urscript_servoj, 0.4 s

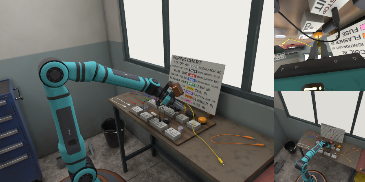R joints 37 -5 123 -68 42 94, 472 -482 93, 6 -82 -57, 100 7 0, 9. Base. Camera -547 -692 658, 83 40 -39, 40 -91 -10
servoj([0.6454, -0.0943, 2.1469, -1.1820, 0.7312, 1.6451])
rq_move(233)
set_base([0.000, 0.000, 0.0000])

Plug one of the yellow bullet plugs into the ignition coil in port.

rq_move(255)
